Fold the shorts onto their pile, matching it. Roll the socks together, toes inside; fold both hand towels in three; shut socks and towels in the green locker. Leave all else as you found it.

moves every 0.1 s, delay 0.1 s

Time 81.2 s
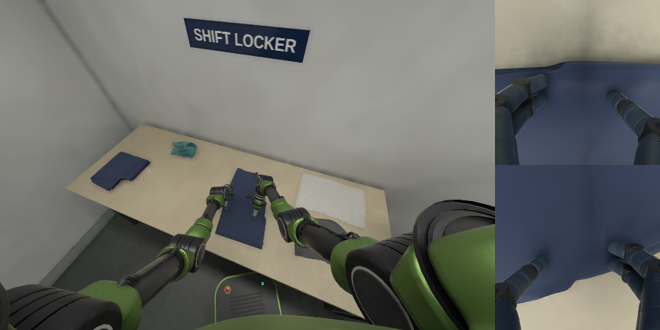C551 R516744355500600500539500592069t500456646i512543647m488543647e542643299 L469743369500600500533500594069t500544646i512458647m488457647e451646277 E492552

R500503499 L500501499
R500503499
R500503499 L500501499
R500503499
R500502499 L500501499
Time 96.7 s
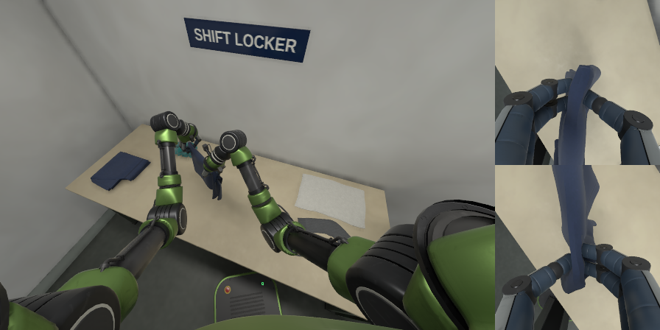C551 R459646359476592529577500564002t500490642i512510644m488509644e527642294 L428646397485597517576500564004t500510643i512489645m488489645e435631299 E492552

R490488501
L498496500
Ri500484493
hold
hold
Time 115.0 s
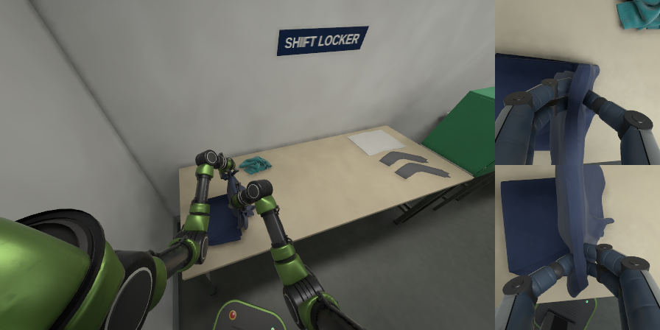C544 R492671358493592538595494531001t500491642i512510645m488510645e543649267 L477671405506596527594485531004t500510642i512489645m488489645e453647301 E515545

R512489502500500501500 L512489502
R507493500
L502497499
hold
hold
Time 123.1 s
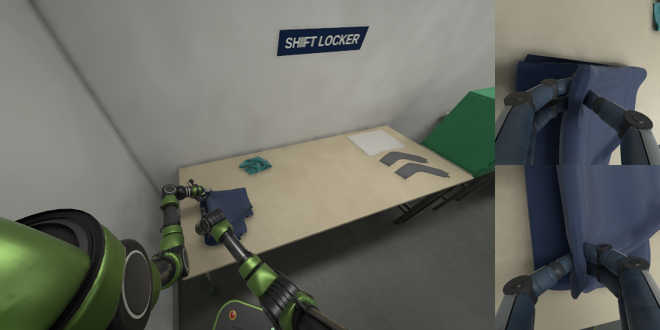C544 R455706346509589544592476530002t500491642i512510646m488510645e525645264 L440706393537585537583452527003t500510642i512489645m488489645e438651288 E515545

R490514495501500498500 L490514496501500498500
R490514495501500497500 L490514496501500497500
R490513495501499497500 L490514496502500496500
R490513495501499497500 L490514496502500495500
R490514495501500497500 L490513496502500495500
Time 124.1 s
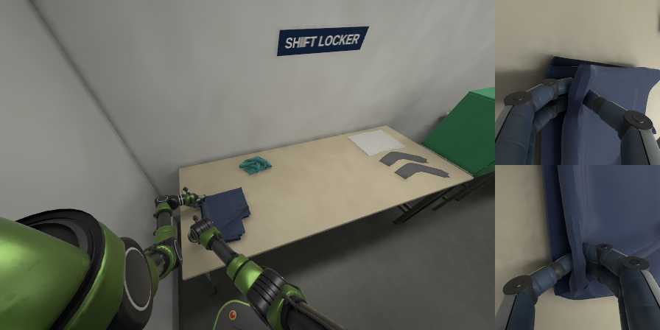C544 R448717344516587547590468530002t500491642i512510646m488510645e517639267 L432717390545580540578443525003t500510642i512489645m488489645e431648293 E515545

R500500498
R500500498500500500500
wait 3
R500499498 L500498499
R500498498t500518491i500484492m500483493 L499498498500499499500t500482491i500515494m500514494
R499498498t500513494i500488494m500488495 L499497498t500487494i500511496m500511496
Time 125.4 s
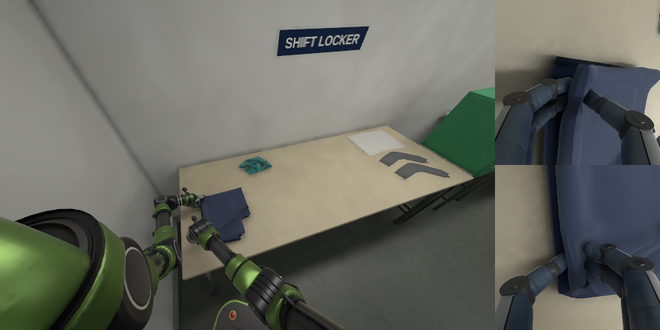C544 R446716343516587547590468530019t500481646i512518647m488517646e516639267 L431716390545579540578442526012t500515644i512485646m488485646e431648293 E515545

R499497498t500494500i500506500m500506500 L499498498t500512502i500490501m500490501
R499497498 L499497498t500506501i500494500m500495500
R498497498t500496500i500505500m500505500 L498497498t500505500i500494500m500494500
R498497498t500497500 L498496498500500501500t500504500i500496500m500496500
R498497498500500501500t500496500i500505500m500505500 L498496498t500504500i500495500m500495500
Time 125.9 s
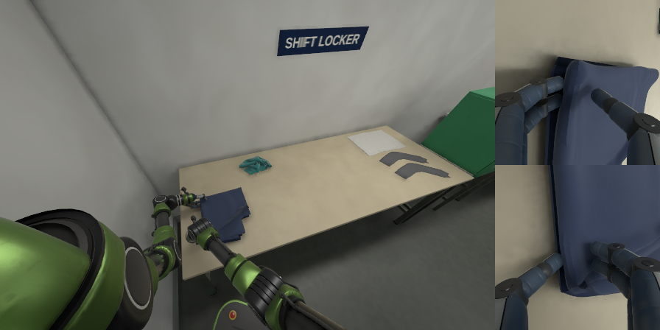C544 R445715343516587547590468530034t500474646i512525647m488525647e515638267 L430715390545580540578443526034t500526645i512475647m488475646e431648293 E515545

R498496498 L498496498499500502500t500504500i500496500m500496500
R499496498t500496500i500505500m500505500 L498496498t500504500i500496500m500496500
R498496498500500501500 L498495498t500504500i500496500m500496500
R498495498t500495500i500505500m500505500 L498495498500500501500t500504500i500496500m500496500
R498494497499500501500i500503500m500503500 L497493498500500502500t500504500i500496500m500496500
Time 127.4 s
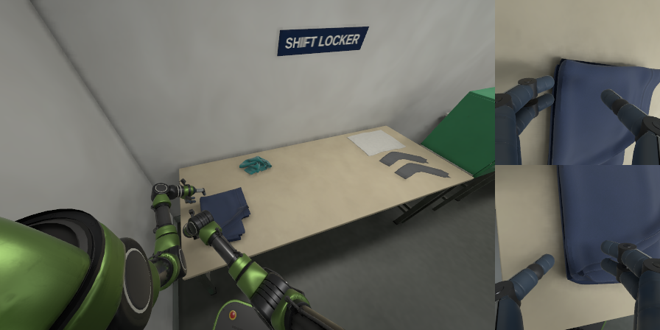C544 R445699343504590543593481531054t500464646i512535647m488535647e521643264 L430699389524591533589465530054t500537645i512465646m488465646e437652287 E515545

R520460505498500507500 L521459505496500514500
R520462505498500507500 L520461505495500514500
R514472503 L514472503
L508484501498500505500
hold
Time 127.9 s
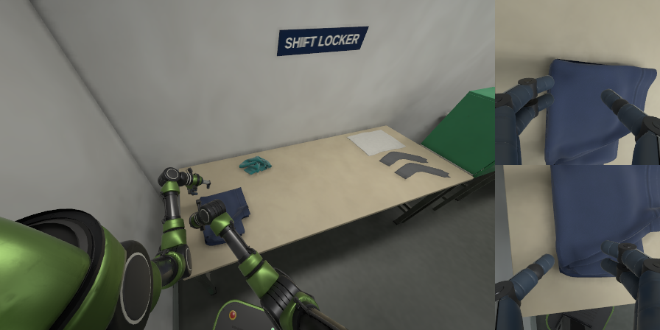C544 R451686345497591541594490531054t500464646i512535647m488535647e526645264 L435686391509596528593482531055t500537645i512465646m488465646e440652289 E515545

hold
hold
hold
hold
hold
R502499499 L502499499
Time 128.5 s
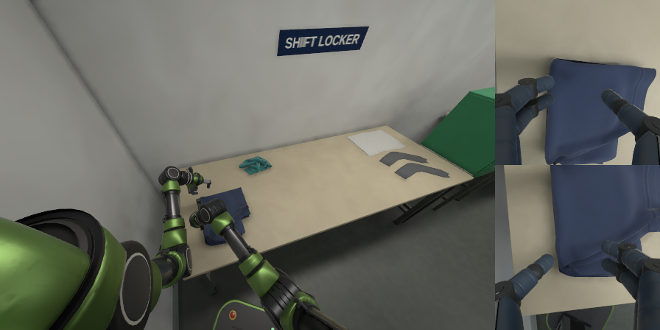C544 R451686345497591541594489531054t500464646i512535647m488535647e527645264 L436686391509596528593482531055t500537645i512465646m488465646e441652289 E515545

hold
hold
hold
R519499501499503502500 L509501500499500501500
R537498503498506504500 L517503502499500502500t500495500i500504500m500503500
R553498505498509505500 L524504503498500503500t500497500i500503500
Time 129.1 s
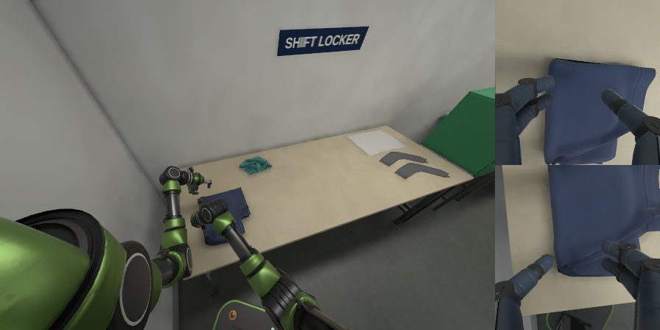C544 R456686346497592540595491529054t500464646i512535647m488535647e530647263 L438687392508596527593483531053t500536645i512466647m488465646e442652289 E515545

R557498505498510506500 L527505503498500503500t500494499i500505499m500505499
R557498505498510505500 L526505503497500503500t500486497i500511498m500512498
R556498505498510505500 L526505504497500502500t500496500i500504500m500504500
R556498505498509505500 L525505504497501502500t500496500i500503500m500503500
R556498506498509505500 L525505504497500502500t500502501i500500501m500500501
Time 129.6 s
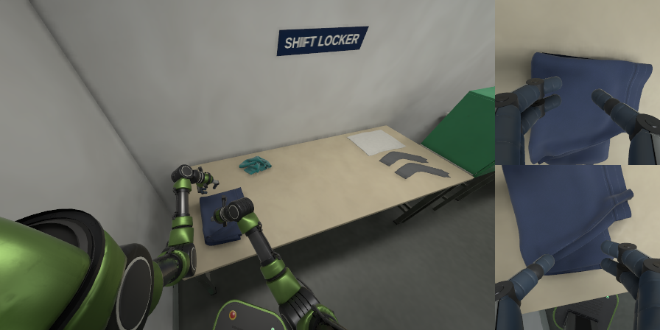C544 R479685348494593537599500515054t500464646i512535647m488535647e541652257 L448689394504597523594488532036t500526644i512473646m488473646e445651291 E515545

R556497506498509505500 L525506503497500503500t500498500i500502500m500502500
R556497506497510505500 L526505503498500503500t500499501i500502501m500502501
R557498505497510505500 L526505503498501503500t500497500i500502500m500502500
R557498506498510505500 L526505504498501503500t500490497i500508498m500507498
R556498505498510504500 L525505503497500503500t500499500i500502500m500501500
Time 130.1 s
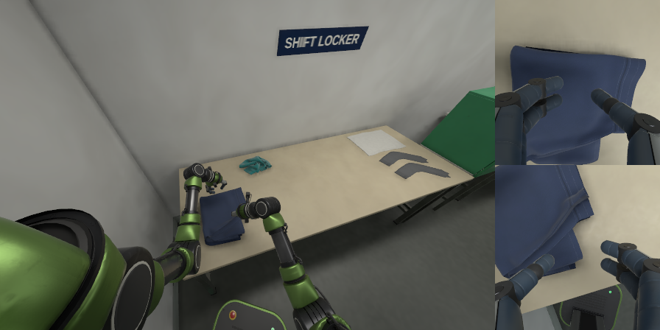C544 R502684351492593535600508502054t500464646i512535647m488535647e550655252 L458692396500598519595493532028t500522644i512477646m488477646e448650294 E515545

R556498506498510504500 L525505504497500502500t500494499i500506499m500506499
R556498505498509505500 L525506503497500502500t500502502i500500501m500500501
R556498505498509505500 L526506503497501502500t500498500i500502500m500502500
R556497505498509505500 L525506503498500503500t500490497i500508498m500508498
R554498504498510504500 L524506502498500503500t500500501i500500501m500500501
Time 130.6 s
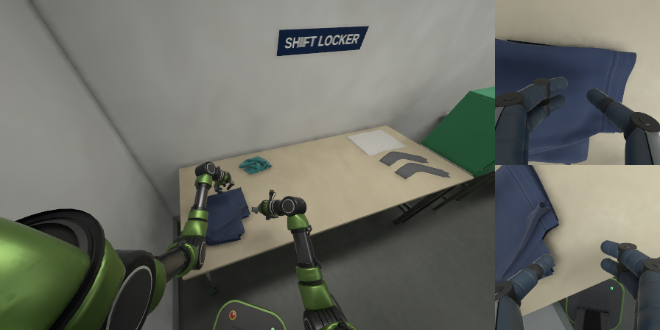C544 R525684354490594533598515488054t500464646i512535647m488535647e556656250 L469695398497599515595498531018t500517644i512482645m488481645e452649298 E515545

R552499503497510504500 L522508501498500502500t500496499i500503499m500503499
R550499501497510503500 L520509499t500504502i500499501m500500501
R548499499497510503500 L519511498498500499500t500499500i500501500
R547499498497511502500 L518512497t500502501i500500501m500500501
R545499497497511502500 L518513496498500499500t500499500
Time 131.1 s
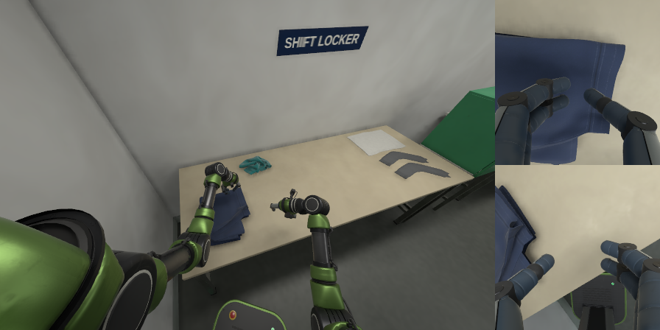C544 R546683355489595531594520473054t500464646i512535647m488535647e560656250 L477699398496599512595500532015t500516644i512484646m488483646e455648299 E515545

R545499498497511502500 L518513496t500495499i500504499m500504499
R545499498497510502500 L517513495t500500501i500501500m500501500
R546500498497510502500 L517513496499500499500t500497499i500503499m500504499
R545499498497510502500 L517513496498500499500t500501501i500499501m500499501
R545499498497510502500 L517513496t500502501i500498501m500498501
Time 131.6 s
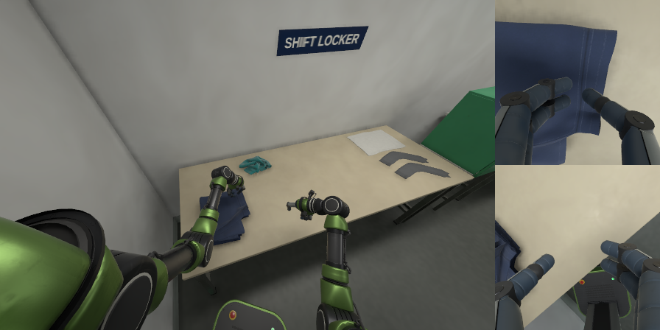C544 R564684355490596528589521459054t500464646i512535647m488535647e564655251 L484705397497599510595500531011t500514644i512486646m488486646e457647300 E515545

R545499498497510501500 L517513496t500499500i500501500m500501500
R544500498497510501500 L517513496499500499500t500501500i500501500m500501500
R541499498497511502500 L515513496498500499500t500498499i500502499m500502499
R537499498497510502500 L513512497t500495498i500504499m500504499
R528499498498507501500 L510512497t500493498i500505499m500505499
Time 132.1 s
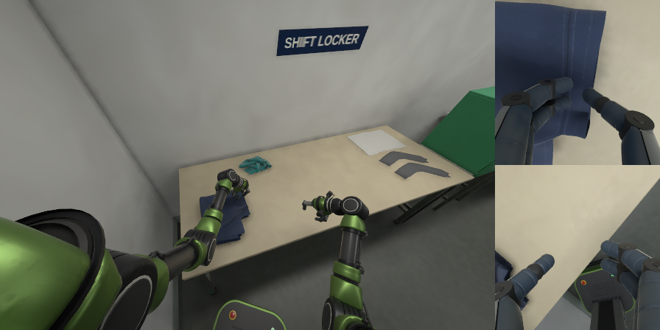C544 R582683354491596525581522445054t500464646i512535647m488535647e568654253 L491711395497600507595500532009t500513644i512487646m488487646e459646301 E515545

R519499498 L507512498t500494498i500504499m500504499
R510499499 L504511498t500505502i500497501m500498501
R504499499 L501511498
L500510498
L500509497i500499501m500498501
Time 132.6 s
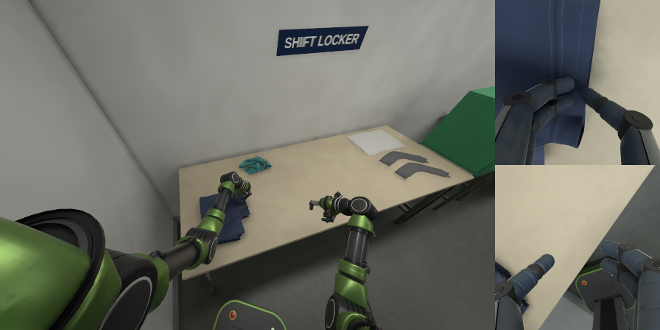C544 R587683354492597524579521443054t500464646i512535647m488535647e570654254 L493716395498600507595500531010t500514645i512486646m488487646e460646302 E515545

L501507494
L502505491
L503503488
L504501486
L504501485
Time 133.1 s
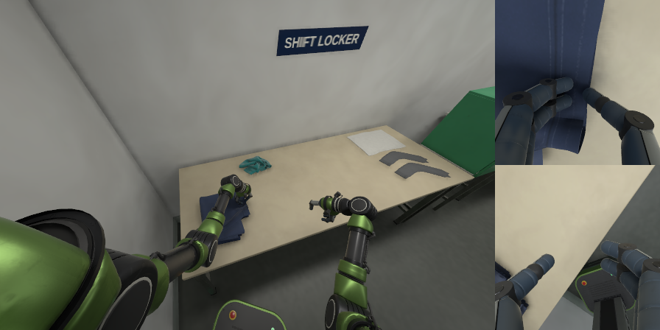C544 R587683354492597524579521443054t500464646i512535647m488535647e570654254 L494718392498600507595500532011t500515645i512486647m488487646e460647299 E515545

L504501484
L504501484i500499500
L505501484
L505502484m500499500
L505501484
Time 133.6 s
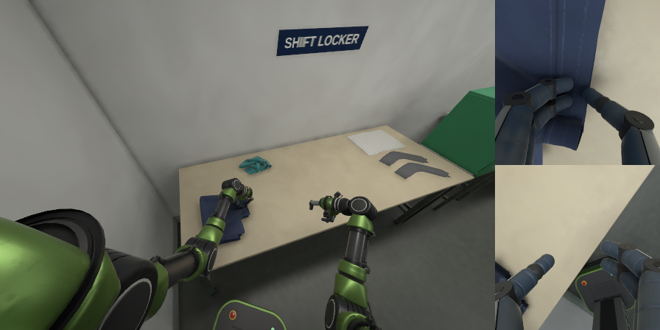C544 R587683354492597524579521443054t500464646i512535647m488535647e570654254 L496718387497600507595500531011t500515645i512486646m488486646e460650293 E515545

L504502484
L504501484m500498501
L504502484
L504502484
L504502485
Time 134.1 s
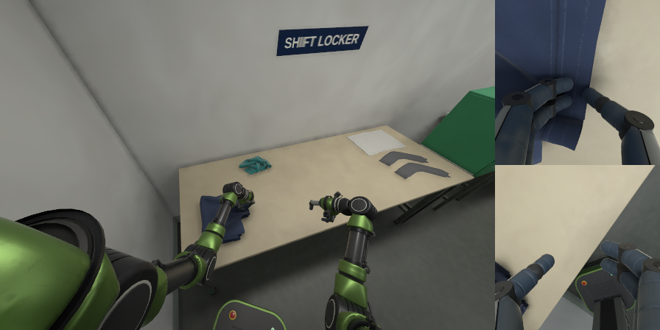C544 R587683354492597524579521443054t500464646i512535647m488535647e570654255 L497718381497600507595500531011t500515645i512486646m488486646e459652288 E515545

L504502485
L504502485
L504502485
L504503485
L504503486
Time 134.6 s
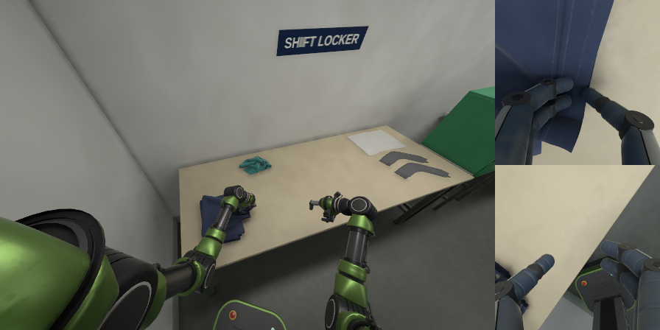C544 R587683354492597524579521443054t500464646i512535647m488535647e570654255 L499718376497600508595500531011t500515645i512486646m488486646e459654284 E515545

L503503486i500498501m500499502
L503503486
L503501485
L503498486t500501500i500497500m500497501
L501491487501499500500
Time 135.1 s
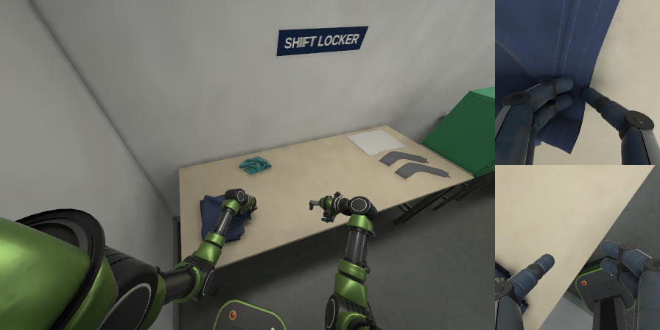C544 R587683354492597524579521443054t500464646i512535647m488535647e570654255 L501718372497600507595500531012t500515645i512486647m488486647e458655280 E515545

L500484489502498500500t500502500i500496501m500495501
L498476491504497501500i500498500
L497471493504496501500t500502500m500497500
L496469494505496501500m500500499
L497468494504496501500t500502500i500499500m500500499
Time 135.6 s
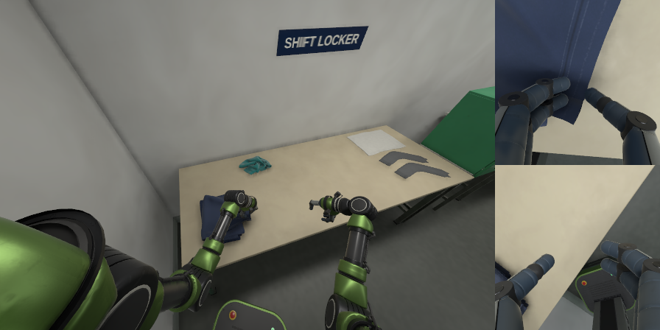C544 R587683354492597525579521443054t500464646i512535647m488535647e570654255 L500709368496599512594500535018t500518645i512483646m488482647e457656274 E515545

L497468494504496501500
L497469494504496501500
L497478496
L498488497
hold
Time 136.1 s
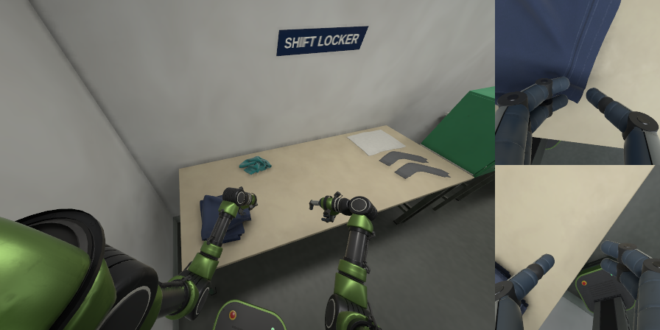C544 R587683355492597524579521443054t500464646i512535647m488535647e570654255 L499698367494598517592499539020t500519645i512482647m488482647e456657270 E515545

hold
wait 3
R498499499 L498500499
hold
hold
hold
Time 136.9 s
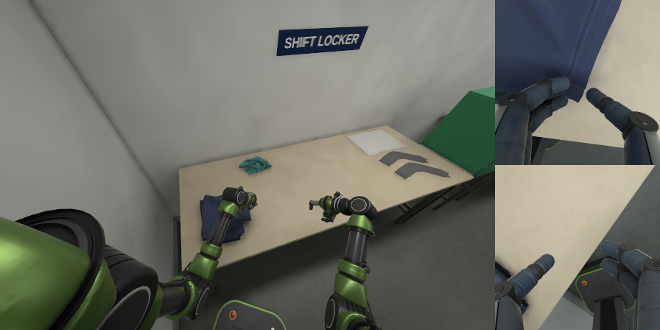C544 R587683355492597524579521443054t500464646i512535647m488535647e570654255 L499698367494598516592499539020t500519645i512482647m488482647e456657270 E515545

hold
L494498510503501501500t500502500i500498500m500498500
L488496521505502502500t500504500i500496500m500496500
L483494530506503502500
L481494532506503502500t500504500i500496500m500497500
L481493532507503503500t500503500i500497500m500497500
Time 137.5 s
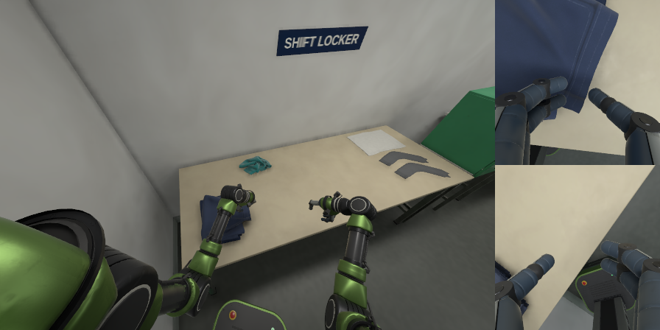C544 R587683355492597525579521443054t500464646i512535647m488535647e570654255 L495697373493598521593499537027t500523645i512479647m488479647e456656275 E515545

L481494532507503503500t500504500i500496500m500496500
L481493532507503503500
L481494532507503503500t500503500i500496500m500496500
L481493532507503503500t500503500
L482494530507503503500
